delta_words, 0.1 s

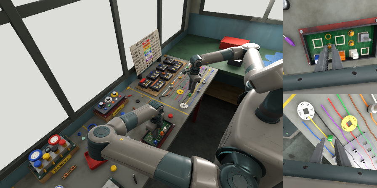R 324 842 905, 0 100 0, -13 0 99, 30. L 24 873 540, -1 100 0, 59 0 81, 10. Camera 907, -5 69 73, 100 7 0

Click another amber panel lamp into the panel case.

R left 1 down 26 away 2 cw 4 L down 3 tipright 1 close 10
